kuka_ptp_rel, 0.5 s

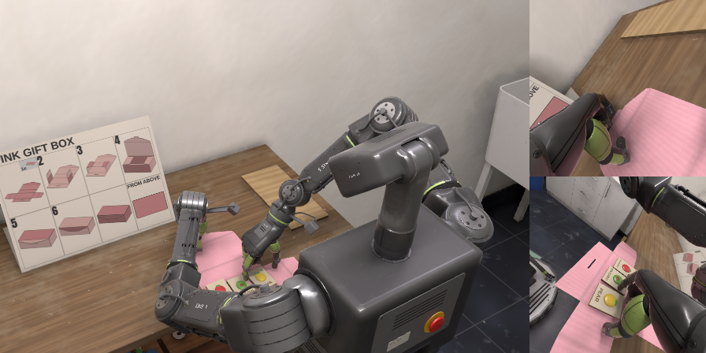R joints 106 17 -140 97 -23 18 112, 423 -14 25, -3 -2 -100, 2 100 -2, 46, tips 15 5 125, 15 88 125, 6 44 74, -10 40 66, -22 39 60. L joints 51 11 -47 65 37 -65 9, 619 56 -2, -6 3 -100, -89 45 6, 27, tips 16 -18 106, 16 -77 108, 6 -43 74, -10 -40 66, -21 -39 59. Torso joints 451. Base. Camera -503 637 1166, 66 -46 -60, -54 -84 5

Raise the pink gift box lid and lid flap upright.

R: PTP_REL {A1 0.07, A2 -0.01, A3 -0.05, A4 0.15, A5 -0.01, A6 -0.13, A7 0.03}
R: GRIP(48.1)
L: PTP_REL {A1 4.04, A2 -2.42, A3 -0.28, A4 -5.14, A5 2.50, A6 -5.62, A7 -1.82}
L: GRIP(25.0)
L: SET_index({index_x 0.8, index_y 1.4, index_z -0.1})
